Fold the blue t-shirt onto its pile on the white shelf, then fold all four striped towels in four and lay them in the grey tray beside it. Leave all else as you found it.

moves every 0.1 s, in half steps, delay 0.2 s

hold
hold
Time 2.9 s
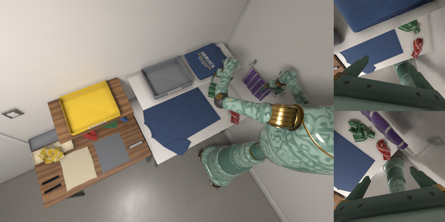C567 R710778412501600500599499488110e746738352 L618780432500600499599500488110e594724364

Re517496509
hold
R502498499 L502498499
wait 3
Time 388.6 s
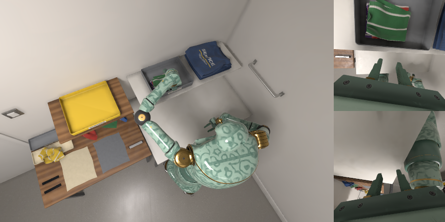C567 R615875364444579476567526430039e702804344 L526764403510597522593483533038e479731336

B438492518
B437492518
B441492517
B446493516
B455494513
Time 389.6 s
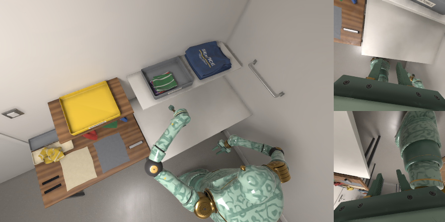C567 R628875316447579470574526438039e717804303 L536763344508597523589483543038e497731271

B500506499
B499510500
B498513501
B497516500
B497520500
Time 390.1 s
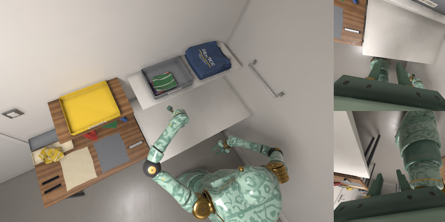C567 R625875315447579470574526438039e715804301 L533764343508597523589483543038e495731269

B497523500
B497526500
B497528500
B496531500
B496534500
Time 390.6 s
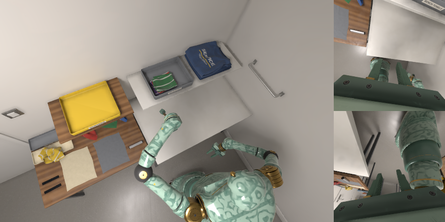C567 R614875309447579470574526438039e705804296 L522764337508597523589483543038e485731264

B495537499
B495539500
B495541500
B495543500
B494545499
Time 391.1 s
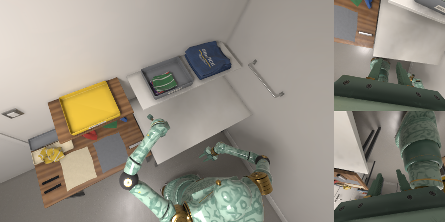C567 R597875300447579470574526438039e688804287 L504764328508597523589483543038e468731256

B494547500
B493550500
B493551500
B493552500
B493553500
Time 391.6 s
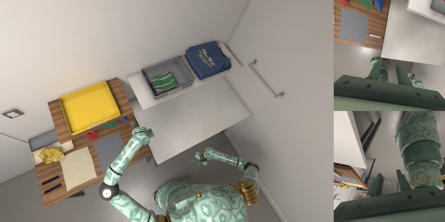C567 R574875288447579470574526438039e665804276 L481764317508597523589483543038e445731244

B493554499
B493556499
B493556500
B493556500
B493557500
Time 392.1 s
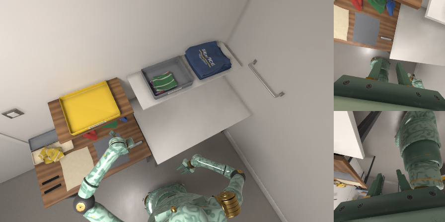C567 R548875275447579470574526437039e639804262 L455764304508597523589483543038e419731231

B493557500
B493557500
B493557500
B492556500
B492555500
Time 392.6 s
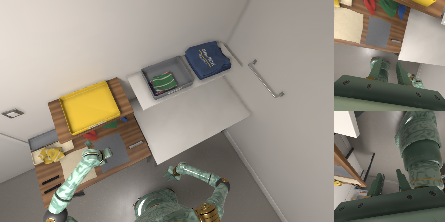C567 R520875261447579470574526437039e612804249 L427764290508597523589483543038e392731217

B493555500
B494553499
B494552499
B493551500
B493549500
